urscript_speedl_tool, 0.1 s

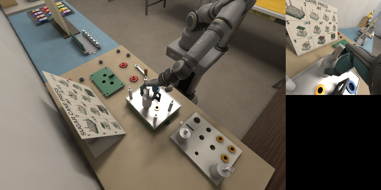R 20 557 359, -20 92 -33, -87 -1 50, 44, tips 12 10 105, 16 66 105, 2 66 106. Base. Camera 718, 0 83 55, 100 1 0

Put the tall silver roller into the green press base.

speedl(in_tool([-0.004, -0.003, 0.034, 0.06, -0.14, -0.02]), a=5)
rq_move(163)
set_thumb([0.000, 0.000, 0.000])
set_index([0.000, 0.000, 0.000])
set_middle([0.000, 0.000, 0.000])
set_base([0.000, 0.000, 0.00])
